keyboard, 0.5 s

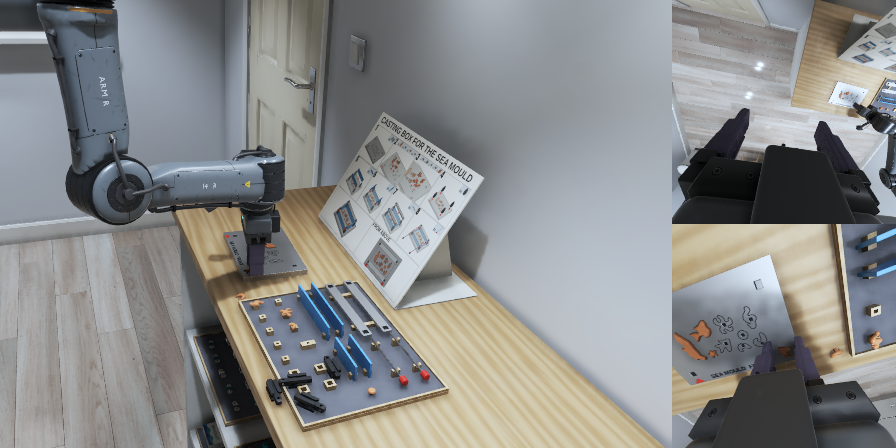R -116 635 1082, 0 100 0, 23 0 -97, 30. L -208 110 1576, 0 100 0, 40 0 -91, 94. Base. Camera 665, 3 44 90, 100 -8 0

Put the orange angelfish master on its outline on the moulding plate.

R> a1 f3 w1 x3
